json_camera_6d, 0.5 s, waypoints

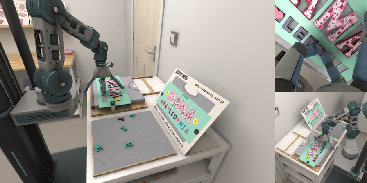R -211 -10 893, -2 87 49, 29 47 -83, 4, tips 0 -12 158, 112 0 147, 0 12 158, -112 0 147. Base. Camera 507, 2 -87 -49
{"arm": {"position": [-0.211, -0.010, 0.893], "rotation": [0.958, -0.125, 0.258, 0.286, 0.475, -0.832], "gripper": 0.004, "thumb": [0.000, -0.012, 0.158], "index": [0.112, 0.000, 0.147], "middle": [0.000, 0.012, 0.158], "ring": [-0.112, 0.000, 0.147]}, "base": [0.000, 0.000, 0.000]}

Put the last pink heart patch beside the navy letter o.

{"arm": {"position": [-0.210, -0.003, 0.896], "rotation": [0.956, -0.124, 0.267, 0.294, 0.473, -0.831], "gripper": 0.000, "thumb": [0.000, -0.008, 0.156], "index": [0.112, 0.000, 0.148], "middle": [0.000, 0.005, 0.155], "ring": [-0.112, 0.000, 0.147]}, "base": [0.000, 0.000, 0.000]}
